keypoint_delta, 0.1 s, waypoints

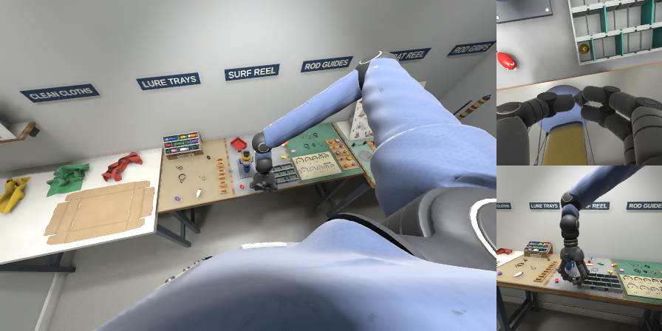R 87 864 412, 8 100 -1, 100 -8 -2, 8, tips 0 -17 159, 15 14 160, -15 13 161. Head -15 56. Camera 937, 0 83 55, 100 0 0

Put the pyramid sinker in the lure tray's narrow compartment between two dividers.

R595501566509499499490500487t500509495i500495497m500492496 E500500
